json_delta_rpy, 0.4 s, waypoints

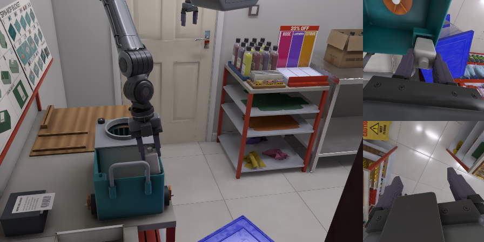R 502 -329 389, 0 0 -100, 0 -100 0, 94. L -247 640 228, -20 -4 -98, -54 -83 14, 39. Base. Camera -875 1177 795, 60 -64 -48, -72 -70 4

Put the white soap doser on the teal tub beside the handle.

{"right": {"position": {"x": -0.1, "y": 0.0, "z": 0.0}}, "left": {"position": {"x": 0.0, "y": 0.1, "z": -4.2}, "rotation": {"roll": 0.0, "pitch": -0.5, "yaw": 0.0}, "grip": 0.36}}
